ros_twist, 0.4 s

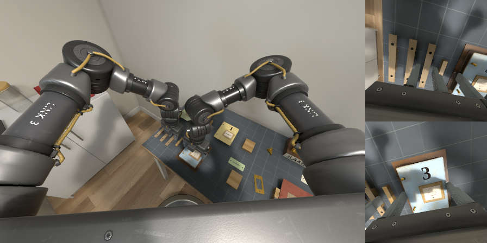R 387 -80 29, 0 -1 -100, -65 -76 0, 99. L 481 26 30, 0 0 -100, -65 -76 0, 30. Base. Camera 126 -4 610, 62 -4 -79, -6 -100 0

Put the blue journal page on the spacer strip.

right_twist: {linear: {x: 0.004, y: 0.000, z: -0.020}, angular: {x: 0.00, y: 0.00, z: 0.00}}
right_gripper: {position: 0.096}
left_twist: {linear: {x: 0.000, y: 0.000, z: -0.005}, angular: {x: 0.00, y: 0.00, z: 0.00}}
left_gripper: {position: 0.030}
cmd_vel: {linear: {x: 0.000, y: 0.000}, angular: {z: 0.000}}
